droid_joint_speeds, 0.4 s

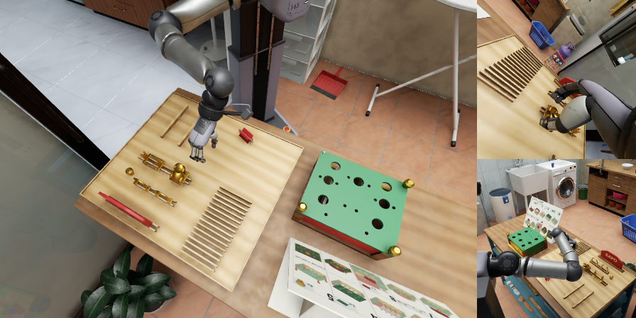R joints 138 109 42 113 40 86 -101, 377 -492 167, 0 1 -100, 36 -93 0, 40, tips 12 13 104, 20 66 106, 5 65 105, -9 34 55. Torso joints 826. Base. Camera 725 -581 748, -43 23 -88, 51 86 -3

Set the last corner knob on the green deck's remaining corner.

[-0.04, 0.12, 0.09, -0.07, -0.06, 0.00, -0.06, 0.51, 0.000, 0.000, 0.000, 0.000, 0.000, 0.000, 0.000, 0.000, 0.000, 0.000, 0.000, 0.000, 0.000, 0.000, 0.000, 0.000]
